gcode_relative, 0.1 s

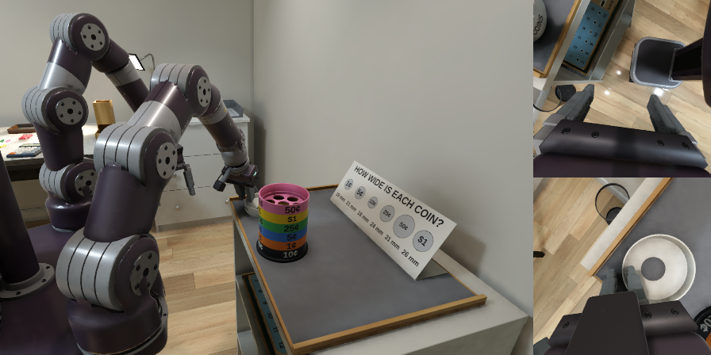R 499 136 46, 35 20 -92, 50 -86 0, 22. L 299 216 69, 3 -34 -94, -100 3 -5, 94. Camera 21 -601 486, 55 73 -40, 80 -60 1

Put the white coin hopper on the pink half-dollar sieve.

G4 P0
